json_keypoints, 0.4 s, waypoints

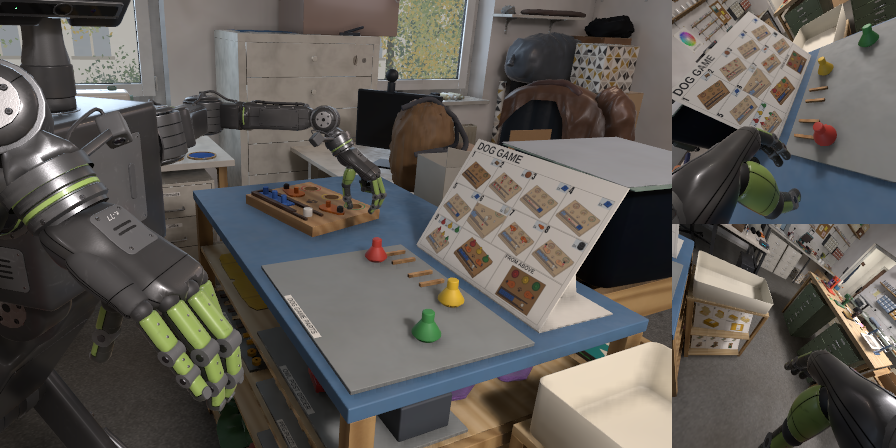R 375 -316 258, 0 0 -100, 100 0 0, 96, tips 15 -12 123, 21 106 124, 4 106 125, -13 107 122, -28 104 102. L 361 561 105, 0 0 -100, -99 10 0, 39, tips 15 -21 125, 24 -76 126, 6 -74 125, -10 -40 66, -22 -39 59. Base. Camera 594 -638 526, -22 91 -36, 97 25 4
{"right": {"points": [375.3, -316.4, 378.3, 317.2, -316.4, 258.3, 433.2, -316.4, 258.2], "thumb": [14.9, -12.0, 123.1], "index": [21.1, 105.6, 124.2], "middle": [4.0, 106.3, 125.3], "ring": [-12.5, 106.7, 121.6], "little": [-28.1, 104.4, 102.2]}, "left": {"points": [361.5, 561.4, 224.7, 331.5, 564.5, 104.9, 390.4, 558.4, 104.6], "thumb": [15.4, -20.8, 124.6], "index": [23.6, -75.9, 125.6], "middle": [6.2, -74.1, 125.5], "ring": [-10.0, -40.2, 66.2], "little": [-21.5, -39.3, 59.5]}, "base": [0.0, 0.0, 0.000]}

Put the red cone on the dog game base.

{"right": {"points": [375.8, -316.7, 377.9, 317.6, -316.6, 258.0, 433.6, -316.7, 257.9]}, "left": {"points": [408.7, 488.4, 219.5, 390.5, 488.3, 99.5, 426.3, 487.0, 99.4], "thumb": [15.9, -38.2, 120.3], "index": [23.1, -62.5, 123.6], "middle": [6.1, -63.2, 123.1], "ring": [-10.0, -40.2, 63.9], "little": [-21.0, -39.3, 57.1]}, "base": [0.0, 0.1, 0.000]}
